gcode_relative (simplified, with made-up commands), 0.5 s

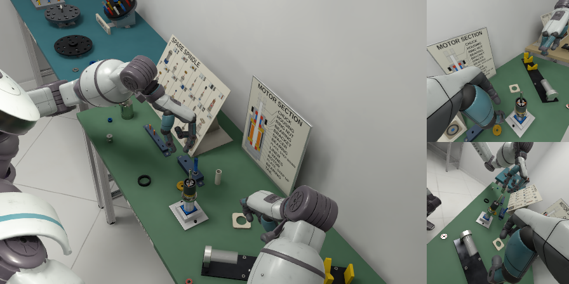R 640 -286 218, 0 1 -100, 4 100 1, 27, tips 24 25 133, 25 91 135, 9 54 93. L 601 64 237, -18 -32 -93, -91 40 4, 7, tips 22 -39 153, 24 -78 155, 9 -54 93. Base. Camera 162 -708 1143, 42 57 -70, 84 -54 7

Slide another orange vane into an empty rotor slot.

T1 G91 G1 X0.0 Y0.0 Z0.0 A0.0 B0.0 C0.0 S27.7
T2 G91 G1 X16.5 Y129.9 Z-59.4 A8.9 B-5.8 C16.1 S7.2
